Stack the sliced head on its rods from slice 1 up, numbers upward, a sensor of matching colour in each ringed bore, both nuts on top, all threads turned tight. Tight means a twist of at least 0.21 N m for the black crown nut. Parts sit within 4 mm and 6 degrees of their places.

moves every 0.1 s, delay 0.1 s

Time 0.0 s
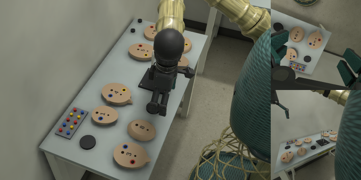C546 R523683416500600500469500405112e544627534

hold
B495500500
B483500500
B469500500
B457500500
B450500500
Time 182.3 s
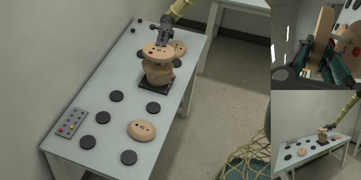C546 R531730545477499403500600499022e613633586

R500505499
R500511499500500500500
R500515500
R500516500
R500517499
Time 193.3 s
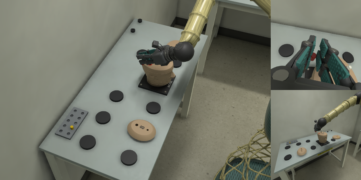C546 R511729524428553544553501585013e607647590

R518510514
R508507507500501499500
hold
hold
hold
R501501500
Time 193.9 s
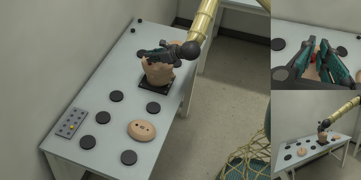C546 R518733530429553546554501584013e614648596

R501503500
R500504500
R500505499
R500505499
R500505500
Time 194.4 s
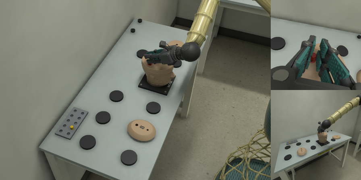C546 R518735530429553546554501584013e613649596

R500505500
R500505499
R500504499
hold
hold
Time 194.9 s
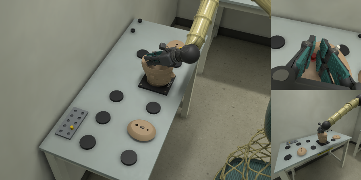C546 R518737530429553546554501584013e612651596

R500500500500500500510
R500500500500500500507
hold
hold
R501499499
R505492496
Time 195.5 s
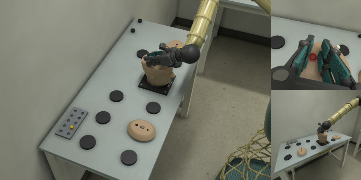C546 R518737530429553546554501584020e612651596

R509485494
R510480493501499499500
R508479495502496499500
R505476502506490499500
R504476508509485498500
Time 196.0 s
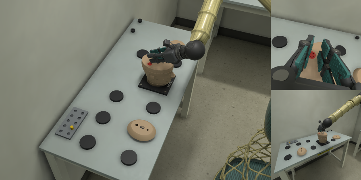C546 R523728527427553543550498587020e619644597

R504480509509486498500
R502488508507490498500
R500495504504495499500
hold
hold
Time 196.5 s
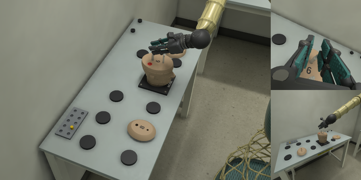C546 R524721531421550536533485593020e628640601

R500499500500499500540
R501495505503495499540
R503491511507490499540
R505487518512484498534
R507486524516479497500
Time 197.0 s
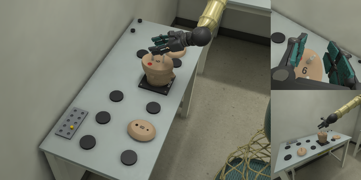C546 R525718534418548530522478595065e638638606

R508487528518476497500
R508490529520476497500
R508492529521476498500e552497513
R508494529521476498500
R509496529521477497500
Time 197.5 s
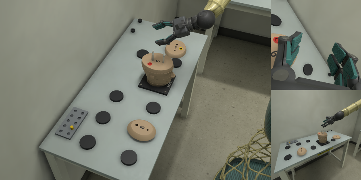C546 R528713548412545511483447583070e662637613

R510499528521477497500
R509501528522477498500
R509502527522477498500
R509504526522478497500
R510506526522478497500
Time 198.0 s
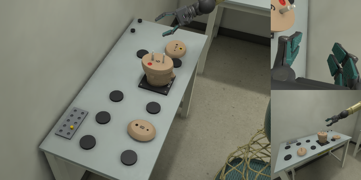C546 R533713564413548490452422539070e681629612

R510507526522477497500
R510509526522477497500
R510512524521478496500
R510513523521478496500
R510514522521477496500
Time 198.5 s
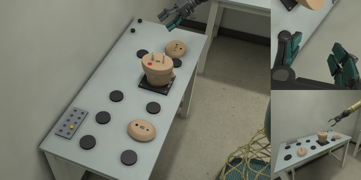C546 R539718580425561475444421475070e682616603

R511517521521476495500
R511519520521476495500
R510520519520476495500
R511522517519476494500
R512524515519476493500
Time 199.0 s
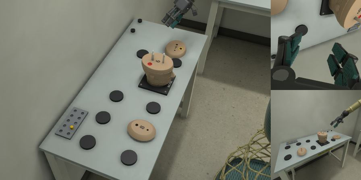C546 R545728591443577471463445425070e675614601

R511525514519476493500
R511526513518476492500
R512529510518476490500
R511530508517475489500
R511532505516475488500
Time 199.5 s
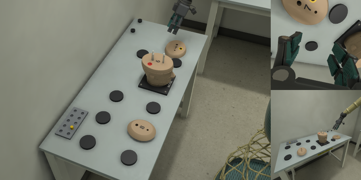C546 R552744599468593480500479402070e658612596

R511533504515476488500e457500484
R511534503514477487500
R511533501512479487500
R508527498508485490500
R506520497505492494500
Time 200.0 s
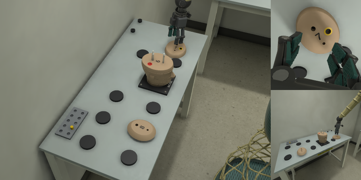C546 R558761601494600495538498408070e639613588

R504511498502497498500
R502503499
hold
hold
hold
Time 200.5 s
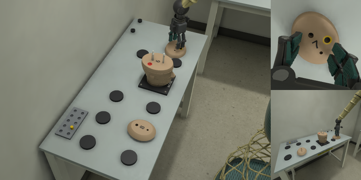C546 R559767600499600499545499411070e633614586

hold
R500499499
hold
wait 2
R500506499
R500513499
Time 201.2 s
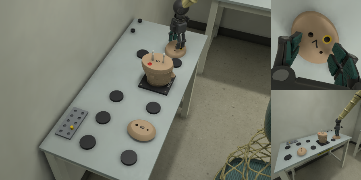C546 R559767600499600499545499411070e632615586

R499514499
R500512500
R501508500
R501505499501499500500
R504505498500495500500
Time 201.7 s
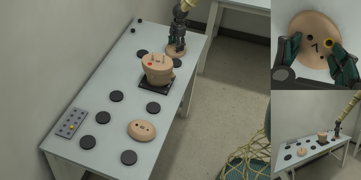C546 R559772600499600499545500411070e629618586

R508505498500490500500
R516505496500483500500
R521505494500477500500
R524505492500473499500e523502515
R525505489499470499500e524503515
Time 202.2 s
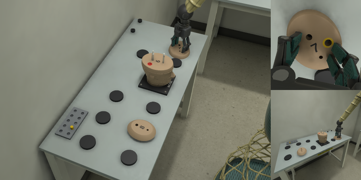C546 R568773597499600500573501432070e637617591

R524505487499469499500e521501512
R523505484500469499500e519501510
R522505481500469499500
R523505480500469499500
R522504480500470499500
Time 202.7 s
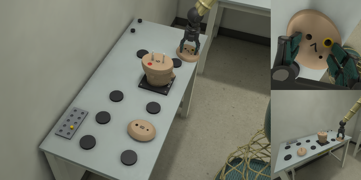C546 R580773588498600500599502485070e648616595

R520504481500472499500
R515504485500478499500
R511504490500485499500
R506504495500492499500
hold
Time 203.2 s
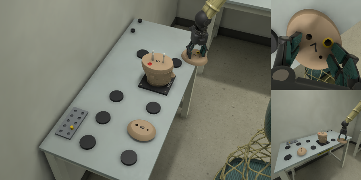C546 R586772582498600499598502519070e653615596

hold
R501499499500500499504e503501503
R502492499500500500500
R501481499500500503500
R501473499499500507500
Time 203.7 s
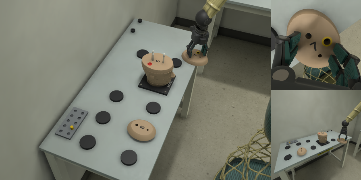C546 R587770582498600499598502520075e655615597

R506472500497500516500e541478491
R512476501496501523500e541469480
R515483501496501524500e533473480
R516492500497501522500e514479482
R517499500497501520500e490480477
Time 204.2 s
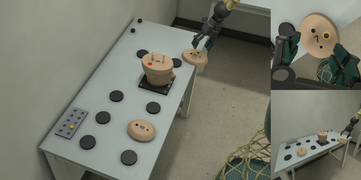C546 R593758582459591493590541517075e676601589

R517503499495500521500e478488483
R516505501496501523500e493507507
R518508501496501524500e512525529
R519514502496501526500e510539540
R517517501496501528500e501550545
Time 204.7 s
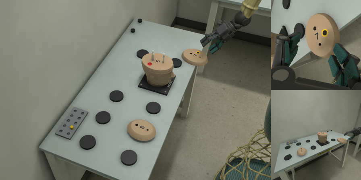C546 R603761583424564488563577511075e674607595

R513519500495501528500e497562549
R513520500495501529500e498573550
R512521500495501527500e500576545
R509521500496501522500e503571536
R505520499497501520500e514568531
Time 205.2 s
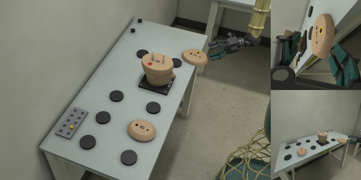C546 R610771584403519486519598502075e673643618

R504518498497501517500e527562525
R503516499498501513500
R501511500499501507500
hold
hold
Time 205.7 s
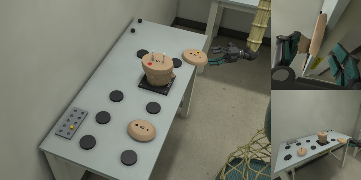C546 R611778584401499488499600499075e684665626

R500499498
hold
hold
R493500500
R485501499
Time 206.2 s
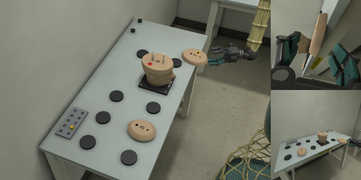C546 R610778584401499488499600499075e684665626

R481500497
R480499496
R481499497
R485500498
R492500499
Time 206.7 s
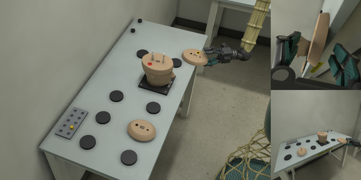C546 R599778582401499488499600499075e684668627

hold
hold
hold
R500500499500500500460
R500500499500500500460
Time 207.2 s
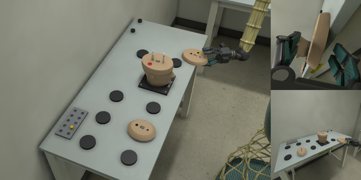C546 R599778582401499488499600499075e683667627

R500499499500500500460
R500499500501500500460
R500500500501500500464
R500500499500500500500
R499499499
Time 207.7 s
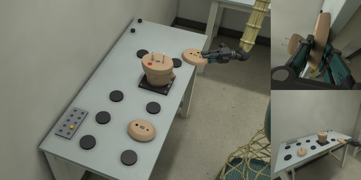C546 R599778582401499488499600499022e683667627

R500494499
R500488500
R499482499e498481496
R497478499e497481494
R488475501
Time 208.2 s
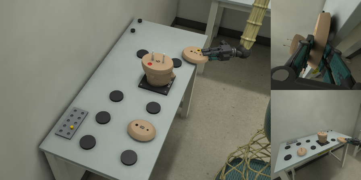C546 R599773582401500488500600499022e681662625

R476472501
R464467496
R457462491500499501500
R456460485500498501500e487472487
R457459480500496501500e488472486
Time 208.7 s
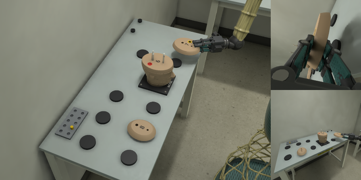C546 R579753579401500486500600499022e673642618

R458458478500495501500e486471484
R459458475500495501500e485471482
R460459472500495501500e485473482
R461459471500495501500e484474481
R462460469500495501500e482475480
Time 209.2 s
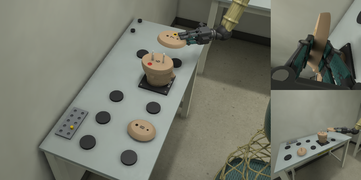C546 R557731566403500477500600499022e664626607

R462462466500495501500e481477479
R463466461500495501500e478479478
R467472457500496501500e474483479
R479491456500497501500e468495485
R492509458500497501500e464507492
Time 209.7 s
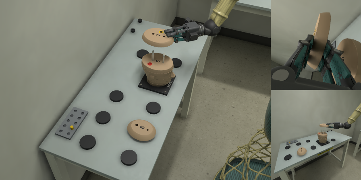C546 R539717544405500470501600499022e650616596

R503519472e471516499
R508519487e483516504
R507511495
hold
hold
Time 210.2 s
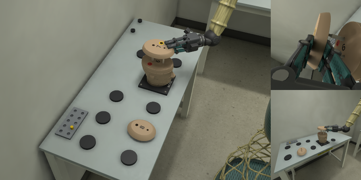C546 R541724537405500468500600499022e641621596

R500499499500500501500
hold
hold
R500501499
R500502498
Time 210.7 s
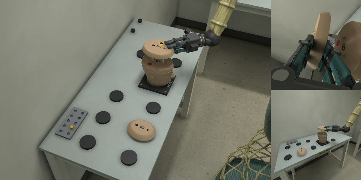C546 R541724536405500468500600499022e641621596

R500503498500500502500
R500503499
R501504500
R501505500
R500505499
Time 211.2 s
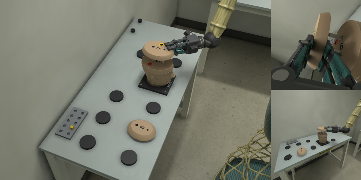C546 R541727536405499468499600499022e639624597

R500504499
R500504500
R500504500
R500503499
hold
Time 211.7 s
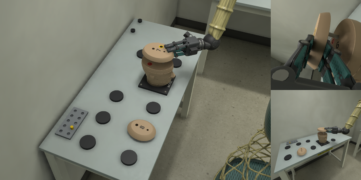C546 R541729536405499468499600499022e637625597

hold
hold
R500503500
R500509500499500500500
R500511500
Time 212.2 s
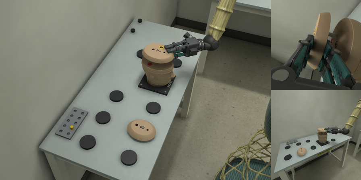C546 R541731536405499468499600499022e636626597

R500511500
R500508499500500500500
R501507499
R501504499
hold
